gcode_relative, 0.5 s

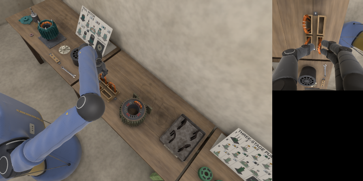R 685 142 209, 1 -1 -100, -95 -32 0, 19, tips 0 -21 176, 15 20 178, -15 20 178. Base. Camera 515 -570 1360, 28 38 -88, 88 -46 8

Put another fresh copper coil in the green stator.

G91 G1 X-19.0 Y31.3 Z-42.6 A0.0 B0.0 C0.0 S19.4
